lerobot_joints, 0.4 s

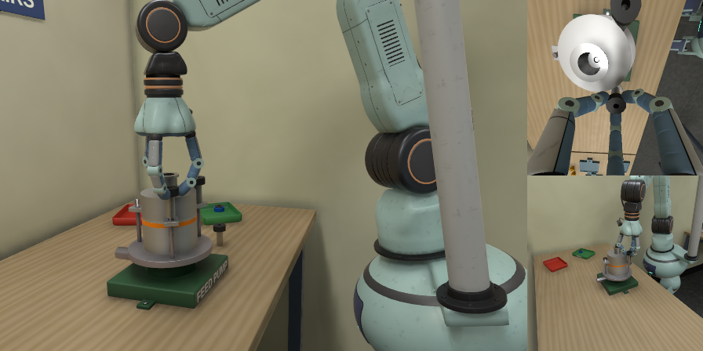R joints -32 3 107 -7 61 -120, 347 206 197, 0 -1 -100, -91 42 0, 22, tips 0 -18 147, 18 9 146, -16 10 146. Torso joints 165. Base. Camera 26 799 356, 25 -95 -20, -97 -26 0
{"j1.pos": -31.7, "j2.pos": 3.0, "j3.pos": 107.2, "j4.pos": -6.9, "j5.pos": 60.8, "j6.pos": -120.4, "grip.pos": 16, "thumb_x.pos": 0.0, "thumb_y.pos": -18.5, "thumb_z.pos": 146.5, "index_x.pos": 17.5, "index_y.pos": 8.9, "index_z.pos": 146.4, "middle_x.pos": -16.1, "middle_y.pos": 10.4, "middle_z.pos": 145.7, "t1.pos": 164.9, "forward.pos": 0.0, "left.pos": 0.0, "turn_left.pos": 0.0}

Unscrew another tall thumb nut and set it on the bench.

{"j1.pos": -31.6, "j2.pos": 2.7, "j3.pos": 107.1, "j4.pos": -6.6, "j5.pos": 61.1, "j6.pos": -167.3, "grip.pos": 5, "thumb_x.pos": 0.0, "thumb_y.pos": -1.8, "thumb_z.pos": 137.8, "index_x.pos": -3.5, "index_y.pos": -2.1, "index_z.pos": 134.4, "middle_x.pos": 1.3, "middle_y.pos": -1.1, "middle_z.pos": 135.7, "t1.pos": 164.9, "forward.pos": -0.2, "left.pos": 0.1, "turn_left.pos": 0.0}
